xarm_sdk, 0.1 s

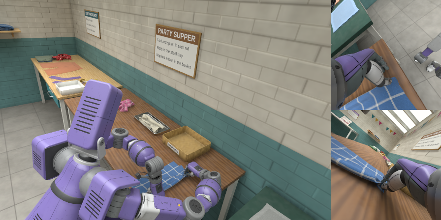R 623 -197 26, 21 49 -85, 22 82 53, 0, tips 16 40 125, 22 53 126, 4 49 126, -13 47 122. L 328 -160 39, 10 44 -89, 21 87 45, 26, tips 15 -26 124, 21 -67 126, 4 -67 125, -13 -68 122. Base. Camera -230 -598 937, 72 51 -46, 60 -79 7
right.set_servo_cartesian([623.0, -197.3, 26.4, 147.9, 3.2, 162.6])
right.set_gripper_position(0)
right.move_thumb(15.9, 39.8, 124.7)
right.move_index(22.2, 52.5, 125.9)
right.move_middle(3.7, 49.5, 126.0)
right.move_ring(-12.8, 47.0, 122.1)
left.set_servo_cartesian([327.7, -159.9, 39.3, 153.2, -0.2, 166.2])
left.set_gripper_position(234)
left.move_thumb(15.0, -26.0, 124.1)
left.move_index(21.0, -67.4, 125.6)
left.move_middle(3.9, -67.4, 125.3)
left.move_ring(-12.7, -68.1, 122.0)
base.move(0.0, 0.0, 0.0)

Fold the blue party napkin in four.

right.set_servo_cartesian([623.0, -197.2, 26.3, 147.9, 3.2, 162.6])
right.move_thumb(17.7, 62.8, 115.2)
right.move_index(20.0, 38.8, 120.3)
right.move_middle(4.9, 42.4, 122.3)
left.set_servo_cartesian([330.5, -168.0, 61.5, 161.3, 0.0, 170.2])
left.set_gripper_position(238)
left.move_thumb(14.9, -26.0, 124.1)
left.move_index(21.4, -67.7, 125.4)
left.move_middle(3.9, -67.5, 125.3)
left.move_ring(-12.7, -68.2, 122.0)
